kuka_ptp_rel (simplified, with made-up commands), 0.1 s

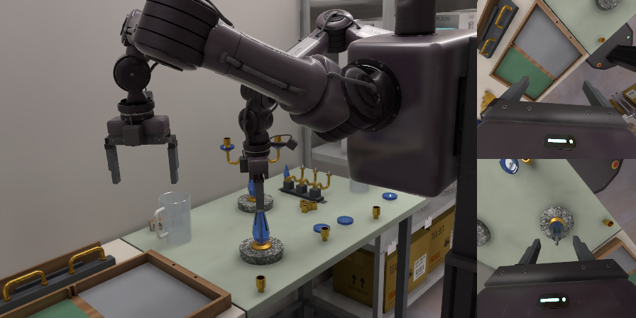R joints 107 5 -115 97 -65 14 139, 428 25 158, 0 0 -100, -66 75 -1, 65. L joints 150 58 -142 107 -84 27 -111, 441 360 318, 0 0 -100, -84 -55 0, 110. Torso joints 715. Base. Camera -322 910 638, 65 -70 -30, -75 -66 -6

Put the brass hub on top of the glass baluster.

R: PTP_REL {A1 1.29, A2 1.33, A3 0.32, A4 1.00, A5 -0.50, A6 0.98, A7 -2.42}
